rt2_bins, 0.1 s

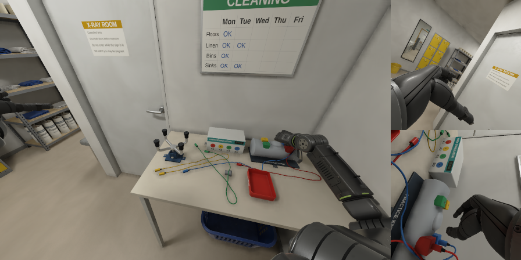R 400 -712 169, 24 -71 -66, 96 27 5, 14, tips 13 21 104, 13 58 105, 6 37 62, -8 34 55, -18 33 50. L 578 174 494, 86 -48 -18, -51 -83 -23, 81, tips 13 10 103, 18 -89 104, 3 -89 105, -11 -90 102, -24 -88 86. Base. Head -28 33. Camera 130 -43 605, 74 -39 -55, -47 -88 0

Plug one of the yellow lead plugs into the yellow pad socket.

0 136 151 128 144 129 126 209 128 128 128 128 128 128 128 128 128 128 128 128 128 128 128 128 128 128 128 128 128 0 128 128 128 128 128 128 128 128 128 128 128 128 128 128 128 128 128 128 128 128
